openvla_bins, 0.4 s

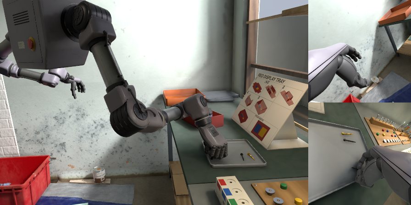R 232 217 898, -5 93 36, 67 30 -68, 0, tips 15 37 108, 21 51 109, 5 44 70, -11 40 63, -27 37 57. L -476 -56 1466, 13 88 46, -29 47 -83, 70, tips 15 -4 124, 24 -89 125, 5 -89 125, -15 -90 122, -37 -90 109. Base. Camera 450, -5 -97 -25

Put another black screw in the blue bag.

126 112 124 128 128 128 0 128 128 129 129 129 130 128 128 126 128 128 126 128 128 127 128 128 128 128 128 128 186 128 128 128 128 128 128 128 128 128 128 128 128 128 128 128 128 128 128
